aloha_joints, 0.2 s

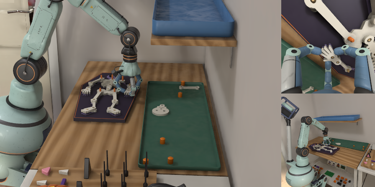R joints 4 3 112 1 52 -114, 418 -26 25, -2 0 -100, -33 94 1, 35, tips 0 -27 132, 22 12 132, -22 13 132. Torso joints 28. Base. Camera 561 -1755 745, -5 92 -38, 100 6 1
[0.069, 0.055, 1.955, 0.021, 0.905, -1.987, 0.25, 0.000, -0.027, 0.132, 0.022, 0.012, 0.132, -0.022, 0.013, 0.132, 0.028, 0.000, 0.000, 0.000]

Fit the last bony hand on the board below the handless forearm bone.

[0.069, 0.054, 1.956, 0.021, 0.906, -1.987, 0.23, 0.000, -0.026, 0.132, 0.021, 0.012, 0.132, -0.020, 0.012, 0.131, 0.028, 0.000, 0.000, 0.000]
